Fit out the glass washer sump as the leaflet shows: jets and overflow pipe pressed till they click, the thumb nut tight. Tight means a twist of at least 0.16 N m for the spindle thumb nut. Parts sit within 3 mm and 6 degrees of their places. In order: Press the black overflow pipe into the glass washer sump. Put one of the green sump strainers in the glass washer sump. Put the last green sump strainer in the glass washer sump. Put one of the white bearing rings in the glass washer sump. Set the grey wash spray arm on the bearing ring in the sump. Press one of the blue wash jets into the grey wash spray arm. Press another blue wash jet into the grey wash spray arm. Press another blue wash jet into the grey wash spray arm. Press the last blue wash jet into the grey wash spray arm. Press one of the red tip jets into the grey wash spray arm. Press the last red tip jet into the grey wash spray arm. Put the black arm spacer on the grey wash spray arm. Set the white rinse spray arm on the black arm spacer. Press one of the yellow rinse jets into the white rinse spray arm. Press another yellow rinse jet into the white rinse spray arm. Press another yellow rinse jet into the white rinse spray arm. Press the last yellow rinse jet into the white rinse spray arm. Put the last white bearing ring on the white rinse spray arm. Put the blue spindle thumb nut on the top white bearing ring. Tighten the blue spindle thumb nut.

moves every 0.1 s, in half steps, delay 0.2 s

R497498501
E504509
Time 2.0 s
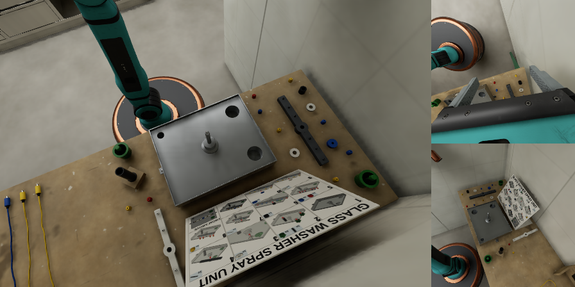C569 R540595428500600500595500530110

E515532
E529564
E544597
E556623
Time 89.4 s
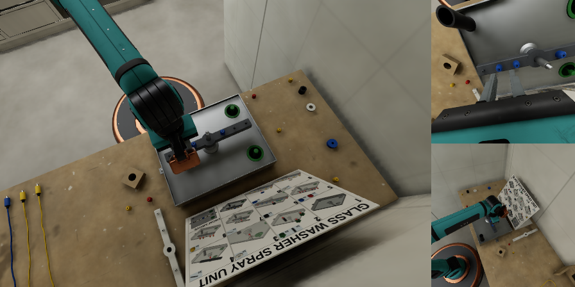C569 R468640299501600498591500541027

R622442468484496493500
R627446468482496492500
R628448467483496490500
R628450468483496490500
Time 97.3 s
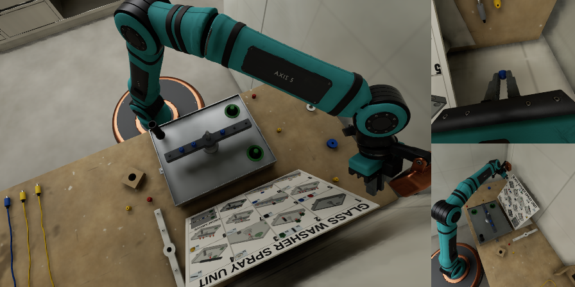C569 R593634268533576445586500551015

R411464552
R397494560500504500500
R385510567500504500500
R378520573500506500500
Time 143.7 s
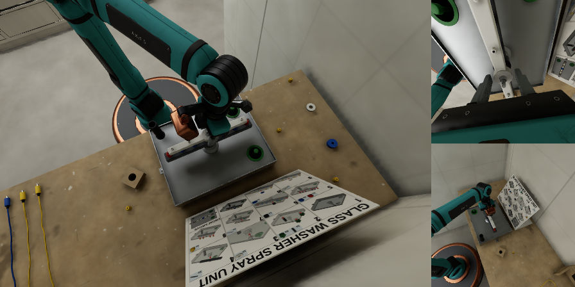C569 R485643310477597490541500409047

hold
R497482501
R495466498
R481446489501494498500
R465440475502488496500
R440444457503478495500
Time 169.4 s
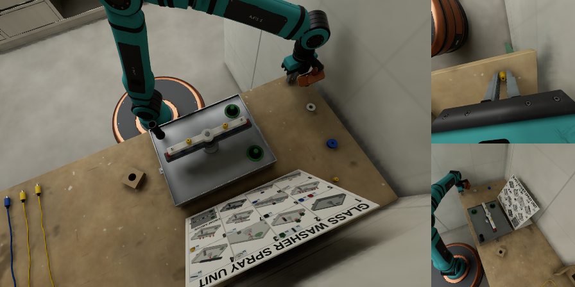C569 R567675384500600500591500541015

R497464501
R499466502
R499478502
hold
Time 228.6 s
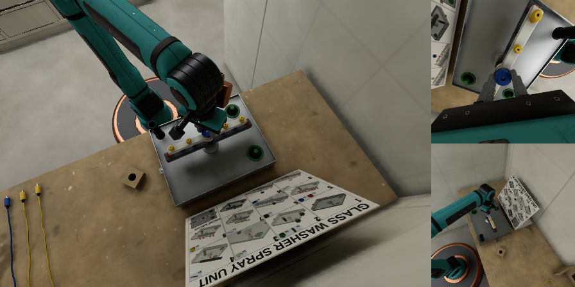C569 R486637310500600500416500554033

R499498502500640500500
R500498500500640500500
R500498500500642500500
R500498500500642500500
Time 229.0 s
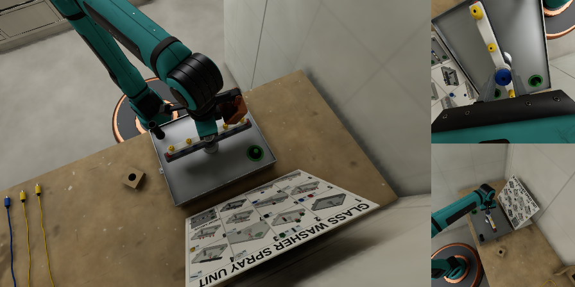C569 R486637310500600500482500598033

R500498500500642500500
R500498500500640500500
R500498500500640500500
R499498499499640499500
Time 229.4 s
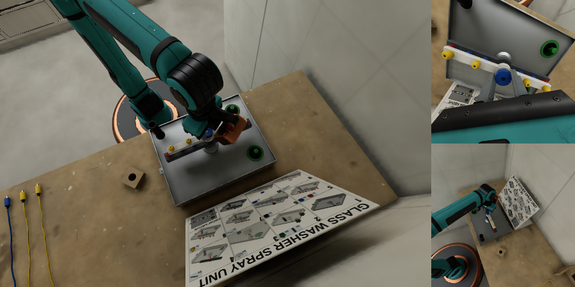C569 R486637310500600500560500580033

R498498499498642499500
R498498499498642499500
R498498500498642500500
R498498500498640500500
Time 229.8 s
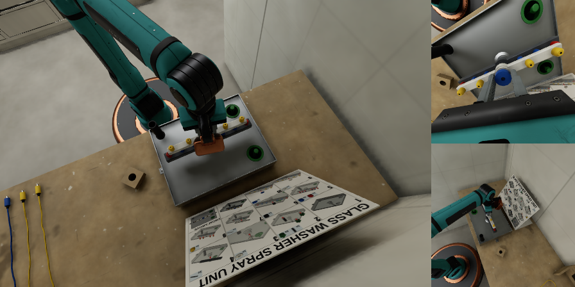C569 R486637310500600500599500510033

R498498498498640500500
R497498499500640500500
R497498500500642500500
R497498500499642501500
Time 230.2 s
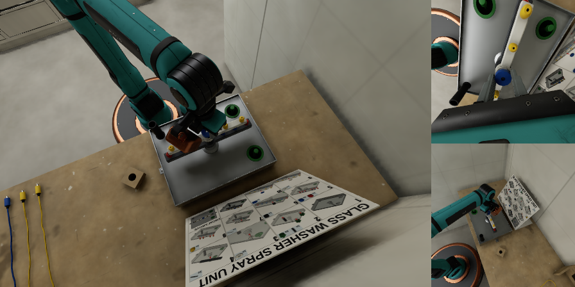C569 R486637310500600500575500434033

R498498499499642502500
R498498499500640500500
R498498500500632500500
R496498500500596500500
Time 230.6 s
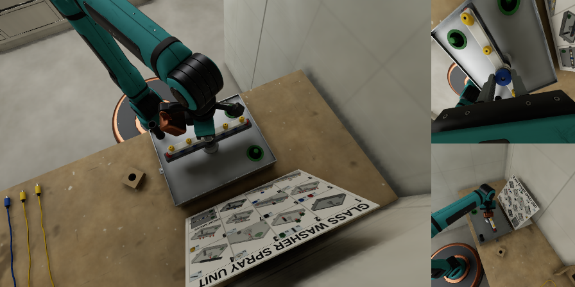C569 R486637310500600500502500400033

hold
hold
hold
hold
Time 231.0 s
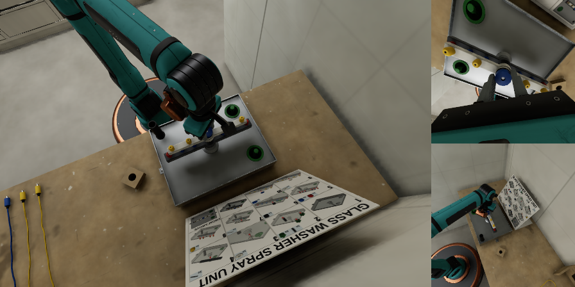C569 R486638310500600500453500412033

hold
R498498501500500500514
R498498501500500500510
R498498501
hold
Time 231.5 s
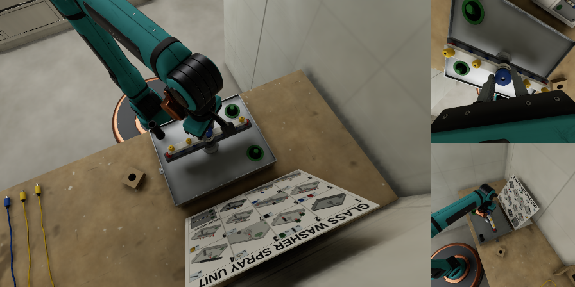C569 R486638310500600500452500412045

R498498501498474501500
R498498501498430501500
R498498501500392500500
R499498503500370500500
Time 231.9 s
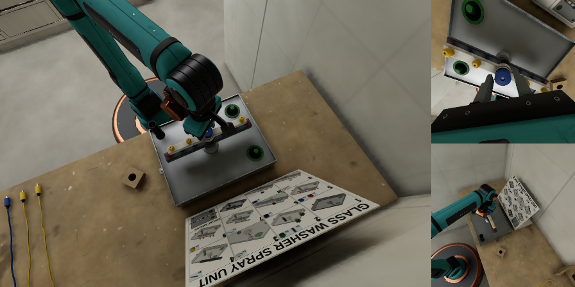C569 R486638310500600500454500411043

R498498502500362500500
R498498502500360500500
R498498502500360500500
R497498501500360500500
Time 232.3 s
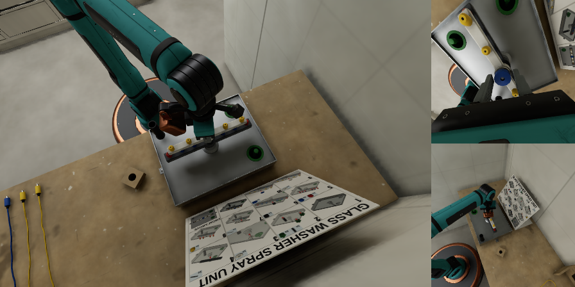C569 R486638310500600500521500402043

R499496502500358500500
R499496501499358499500
R498498501499358498500
R499498503500360500500
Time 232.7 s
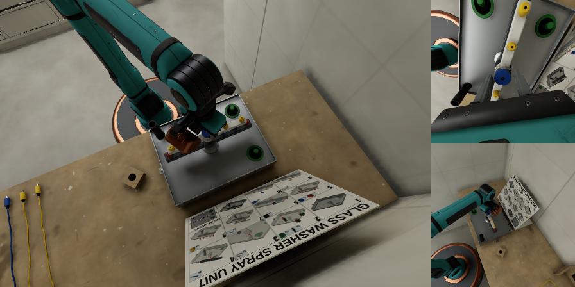C569 R486638310500600500586500448043

R498498502500360500500
R498498502500360500500
R498498501500360500500
R497498501500360500500
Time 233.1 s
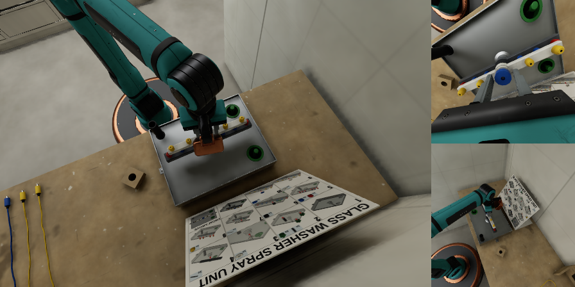C569 R486638310500600500596500528043

R499498502500358500500
R498498501502358499500
R498498501502360499500
R498498501502360499500
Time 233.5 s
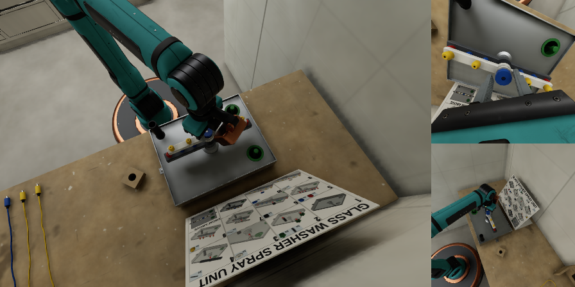C569 R486638310500600500545501589043

R498498502500360500500
R498498502500358500500
R499498502500360500500
R499498502500360500500
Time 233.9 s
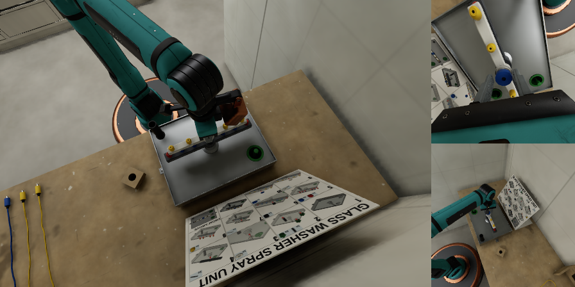C569 R486638310500600500465500594043

R499498501500360500500
R498496501500358500500
R498496501500358500500
R498498502500360500500
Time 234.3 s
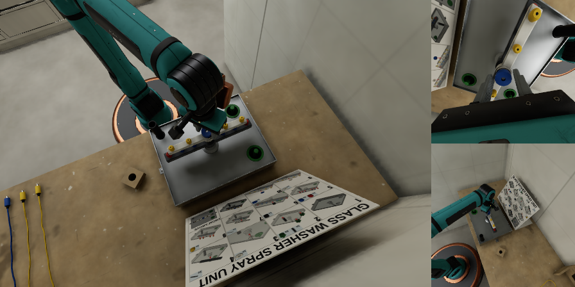C569 R486638310500600500408500538043

R498498502500384500500
R500498502500428500500
hold
R499498502
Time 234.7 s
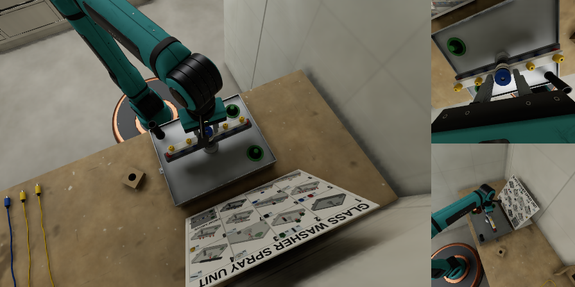C569 R486638310501600500408500461043

hold
hold
hold
hold
hold
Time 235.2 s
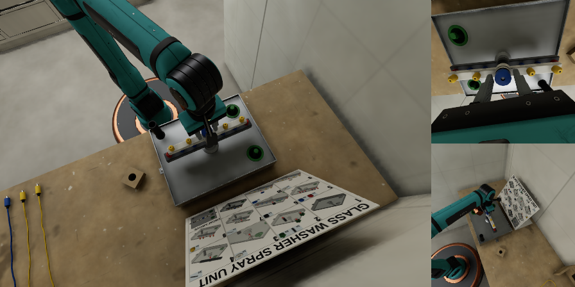C569 R486637310500600500414500448043

R499500502
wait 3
R499498502500500500460
R499498502500500500460
R499498502500500500460
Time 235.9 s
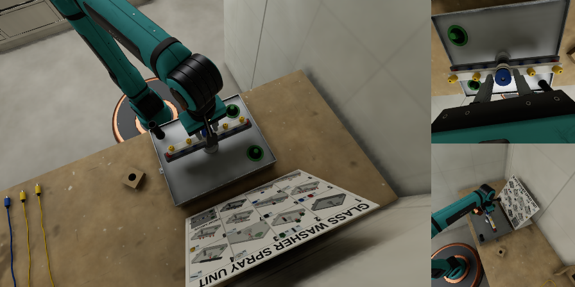C569 R486638310500600500414500448043

hold
R499498502500506500500
R499498502500544500500
R499498502500588500500
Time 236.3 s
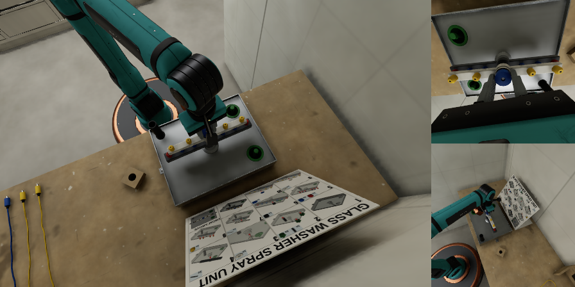C569 R486638310500600500414500448032

R499498502500622500500
R499498502500636500500
R498498502500640500500
R498498502500640500500
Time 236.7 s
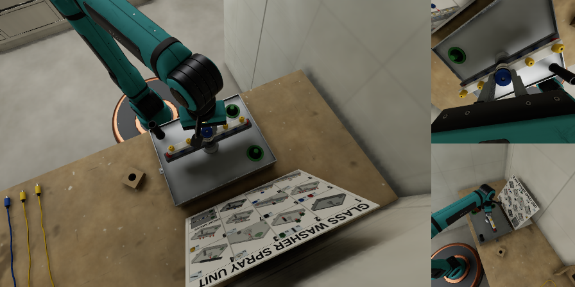C569 R486638310500600500400500496032

R499498502500640500500
R499498503500640500500
R498498501500642500500
R499498502500642500500
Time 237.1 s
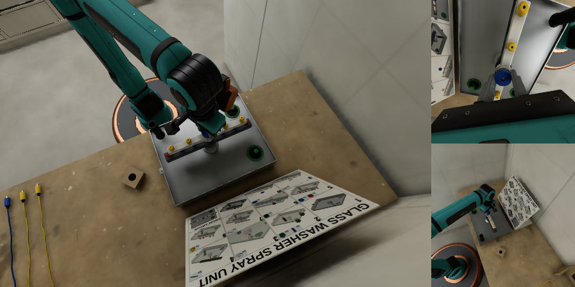C569 R486638310500600500429500570032

R499498502500642500500
R499498502500640500500
R500498500500640500500
R500498500500640500500
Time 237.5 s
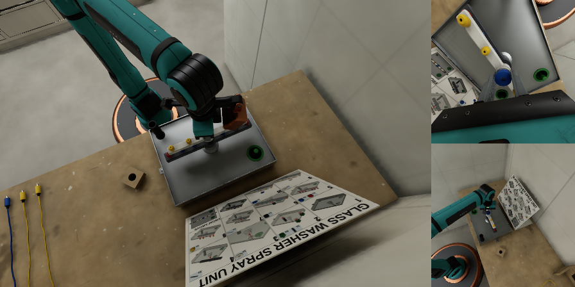C569 R486638310500600500503500600032

R500498500500640500500
R500498500499640498500
R500498500499642499500
R500498500498642499500
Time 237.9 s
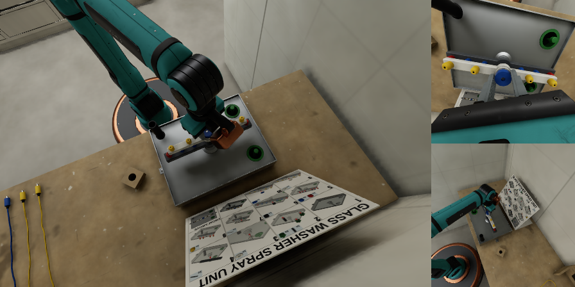C569 R486638310500600500575500566032

R500498500498642499500
R500498500498640500500
R500498500498640500500
R498498500498640500500
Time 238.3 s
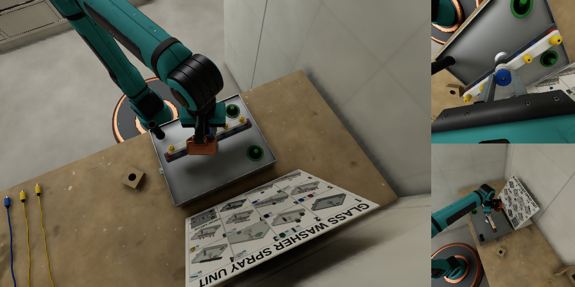C569 R486638310500600500599500490032

R498498501500640500500
R497498500500640500500
R497498500500640500500
R497498501499642502500
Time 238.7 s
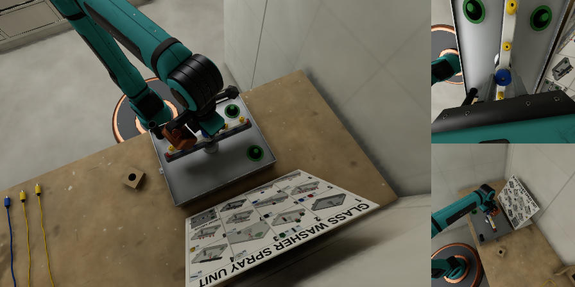C569 R486638310500600500561500420032

R498498499499642502500
R498498500500634500500
R498498500500594500500
R498498501500552500500
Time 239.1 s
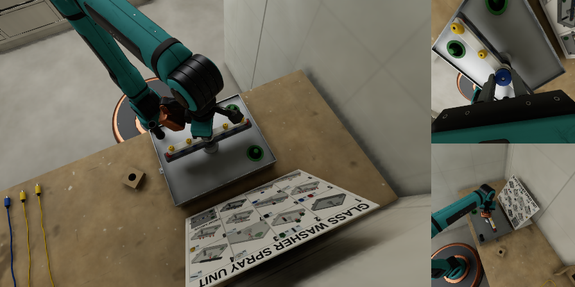C569 R486638310500600500483500401032

hold
hold
hold
hold
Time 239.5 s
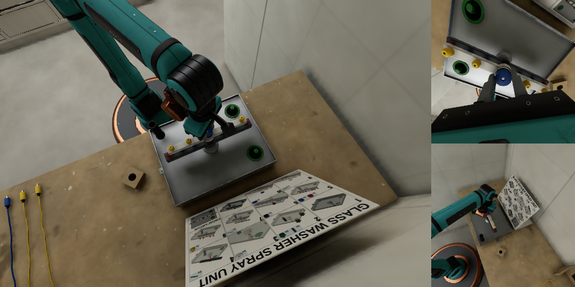C569 R486638310500600500452500412032

R498498501498500501514
R498498501498500501511
hold
hold
R499498503500476500500
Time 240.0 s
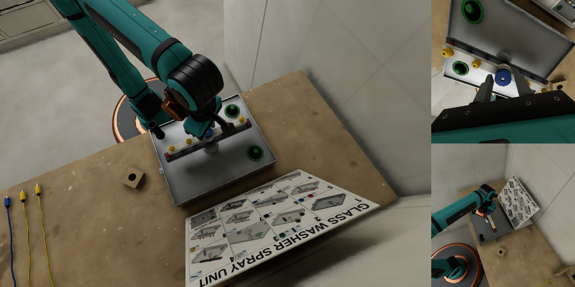C569 R486638310500600500452500412043

R498498501500434500500
R498498501500396500500
R498498501500374500500
R498496502500368500500
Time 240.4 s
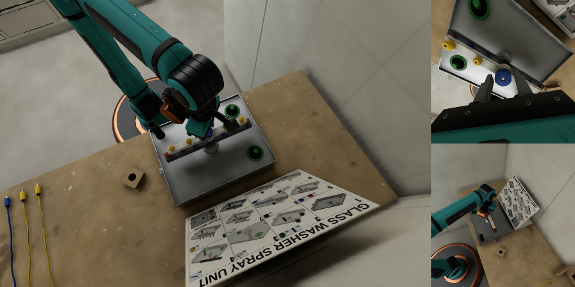C569 R486638310500600500472500404043

R498496502500366500500
R498498502500366500500
R499498502500366500500
R499498502500366500500
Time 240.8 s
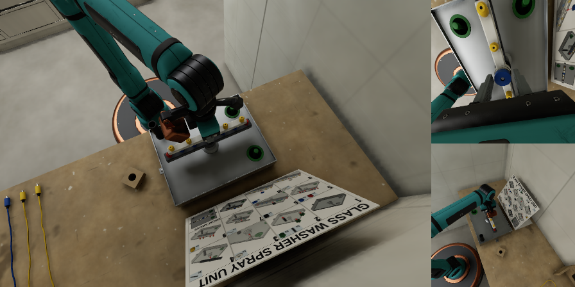C569 R486638310500600500546500411043

R499498501500366500500
R497498502500366500500
R499498503500366500500
R498498502500366498500
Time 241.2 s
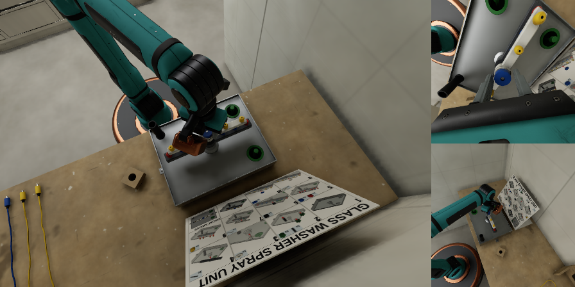C569 R486638310500600500595500470043

R498498502500366498500
R498498502500366498500
R497498501500366500500
R499498502500366500500
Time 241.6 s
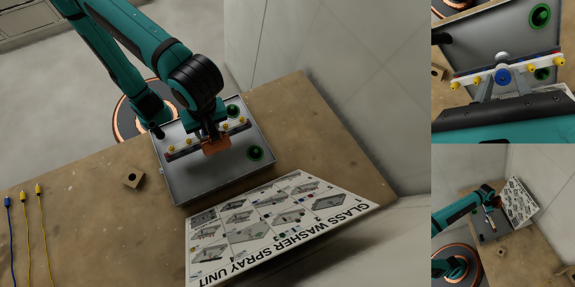C569 R486638310500600500589500546043

R499498501500366500500
R498498501500366500500
R498498501500366500500
R498498500500366500500
